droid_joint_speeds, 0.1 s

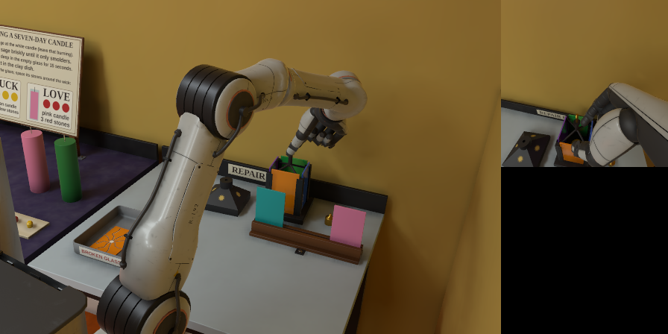R joints 9 21 86 32 55 -41, 745 68 1095, -3 51 -86, 100 6 0, 20, tips 21 37 177, 22 95 178, 9 63 97, -14 58 86, -31 57 78. Torso joints 488. Base. Camera -410 -451 1667, 77 44 -45, 51 -86 4

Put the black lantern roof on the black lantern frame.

[-0.48, -0.21, -0.07, -0.78, -0.19, 0.70, 0.78, 0.000, 0.000, 0.000, 0.000, 0.000, 0.000, 0.000, 0.000, 0.000, 0.001, 0.003, 0.015, 0.000, 0.000, 0.000, 0.000, 0.000, 0.000, 0.00]
